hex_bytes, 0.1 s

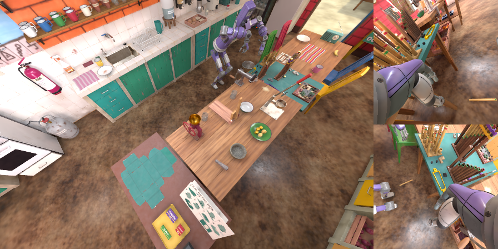R 695 1083 1660, -49 86 12, 84 50 -21, 14, tips 15 26 124, 15 68 125, 6 44 74, -10 40 66. L 1151 1371 2026, -1 100 0, 25 0 97, 45, tips 15 -17 125, 21 -76 126, 4 -77 125, -12 -78 122. Base. Camera 2131, -4 89 46, 100 5 0

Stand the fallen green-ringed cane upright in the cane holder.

800800800800800800D9E8008008008008008008008008008008008008307A493F7EB7F28EF886800800800800800800800800800800800800800800800
